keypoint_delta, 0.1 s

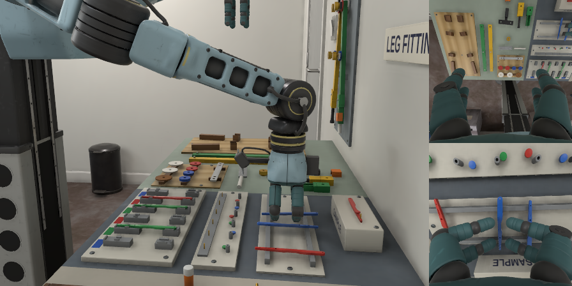R 123 304 681, 0 100 0, 16 0 99, 14, tips 19 -15 109, 19 15 109, -19 15 109, -19 -15 110. L 59 -66 1084, 0 100 0, -13 0 -99, 112, tips 19 66 131, 19 -66 131, -19 -66 131, -19 66 131. Base. Camera 316, 0 23 97, 100 1 0

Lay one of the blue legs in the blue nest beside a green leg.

R501502500498500495500500504t500500500i500500500m500500500r500500500 L500500500 B500500500
